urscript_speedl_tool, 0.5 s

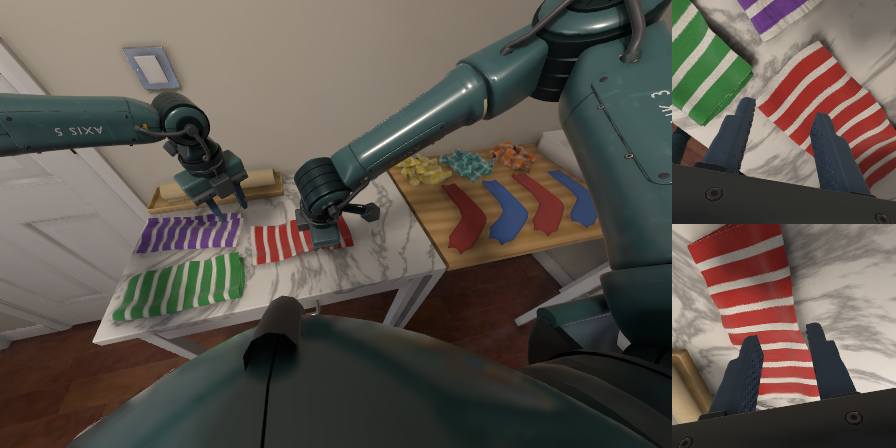R -34 387 313, -7 93 37, 19 38 -91, 35. L -234 357 357, -1 100 8, 69 -5 72, 44. Base. Head -11 49. Camera 1353, 0 75 66, 100 0 0

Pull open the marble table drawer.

speedl(in_tool([-0.009, 0.012, -0.012, 0.06, -0.01, 0.00]), a=5) # right
rq_move(174) # right
speedl(in_tool([0.003, -0.004, -0.010, -0.02, 0.01, 0.13]), a=5) # left
rq_move(153) # left
set_base([0.000, 0.000, 0.000])
set_head([0.00, 0.00])
